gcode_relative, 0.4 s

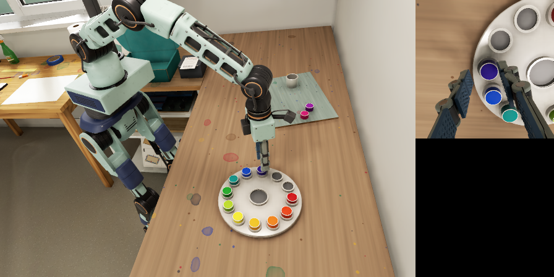R 655 -6 73, 1 0 -100, 63 -77 1, 40. Base. Camera 929 -554 745, -49 56 -67, 83 52 -17

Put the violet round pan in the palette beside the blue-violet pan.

G91 G1 X6.6 Y76.1 Z21.9 A1.5 B-2.3 C0.0 S44.5
